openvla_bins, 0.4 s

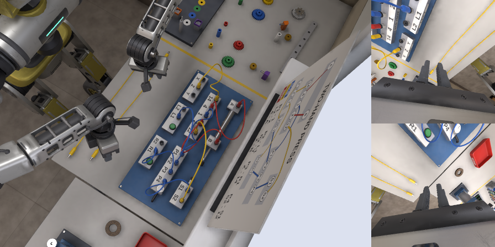R -232 88 1003, -11 59 80, 47 74 -48, 19. L -99 -162 1129, 11 19 98, -97 -20 14, 19. Base. Camera 1163, 8 -32 -94

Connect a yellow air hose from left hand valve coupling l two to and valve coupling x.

97 123 142 110 77 115 42 134 94 153 173 142 144 43 128 128 128
